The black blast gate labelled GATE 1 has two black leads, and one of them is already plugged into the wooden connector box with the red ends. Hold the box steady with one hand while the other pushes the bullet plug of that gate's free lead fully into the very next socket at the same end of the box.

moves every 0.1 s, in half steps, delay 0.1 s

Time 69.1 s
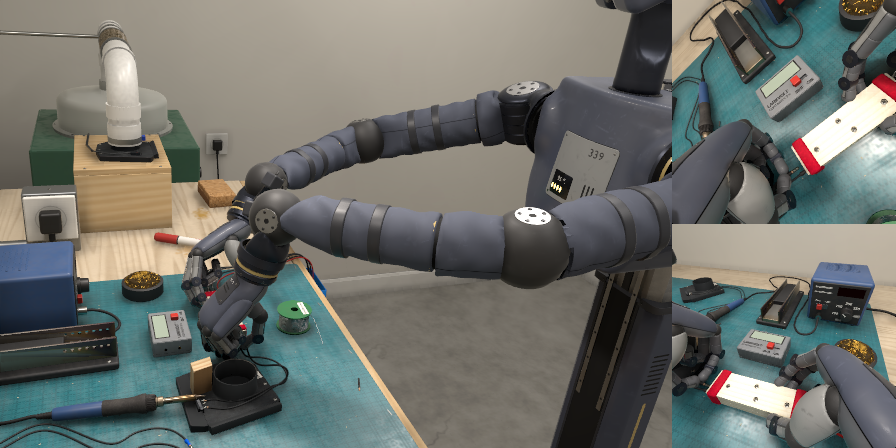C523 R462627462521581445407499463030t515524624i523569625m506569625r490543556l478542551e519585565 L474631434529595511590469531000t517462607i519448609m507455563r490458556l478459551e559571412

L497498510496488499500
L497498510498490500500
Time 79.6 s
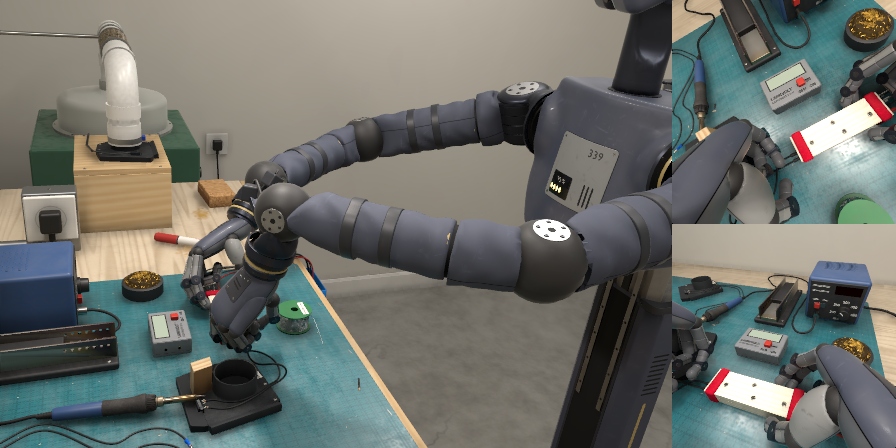C523 R462627464521581445407500463034t515521624i524570626m506570626r490540566l479539559e519584566 L478625438531589535584458533006t517468606i518438608m507456574r490460566l479461560e562572405

R502504500t500505499i499497499m500497499 L500508502
R502506500t501519495i499491497m500492496r500500498l500500498 L500506502
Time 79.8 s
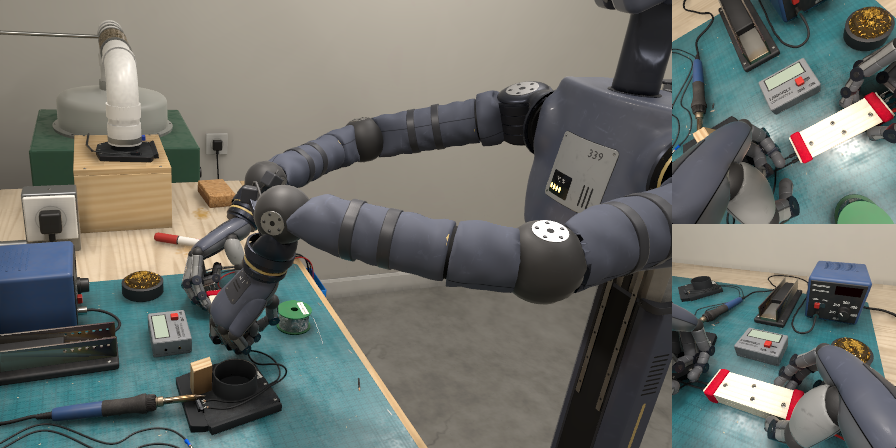C523 R462627464521581445407500463033t515521624i524569626m506569626r490540566l479539559e519584566 L478626438531589535584458533006t517468606i518438608m507456574r490460566l479461560e562572406

R502508500t503532490i498485495m499486494r500500497 L500504502
R500508500t503534488i498483494m499484493l501500497
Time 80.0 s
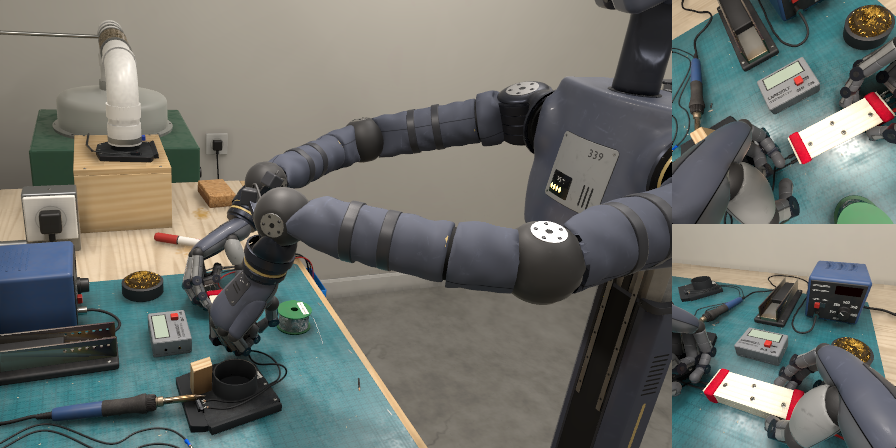C523 R462627464521581445407500463032t515522624i524569625m507569625r490540565l479539559e520584566 L478627438531589535584458533006t517468606i518438608m507456574r490460566l479461560e562573406

Rt503534488i498482495m499484494r500500497 L500502500
Rr500500497l501501498
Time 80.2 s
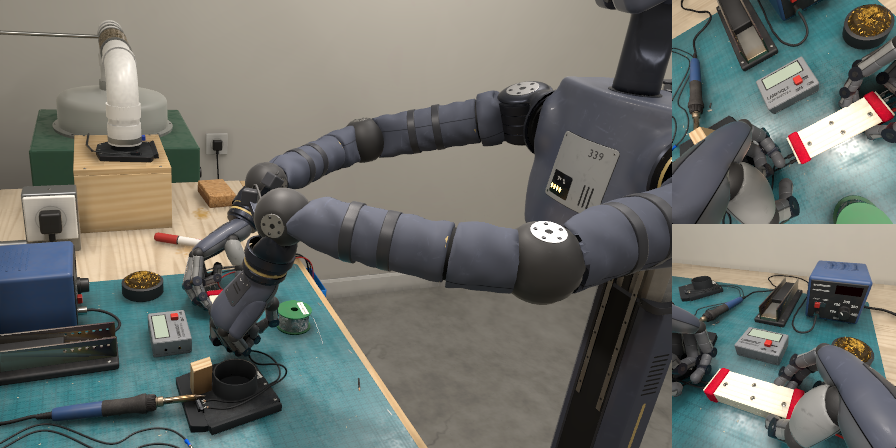C523 R462627464521581445407500463030t516523624i524568625m506568625r490540563l479539557e520585566 L478627438531589535584458533006t517468606i518438608m507456574r490460566l479461560e562573406

Rm499484494l500500498
Rr500500497l500500498
hold
Rr500501497l500501498
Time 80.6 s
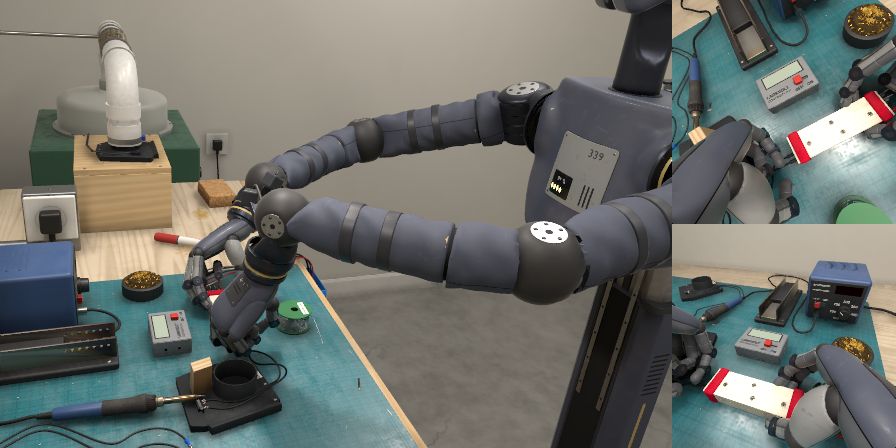C523 R462627464521581445407500463030t516523624i524568625m506568625r490540560l479539554e520585566 L478627438531589535584458533006t517468606i518438608m507456574r490460566l479461560e562573406

hold
L498500498
Rr500501498l500501498
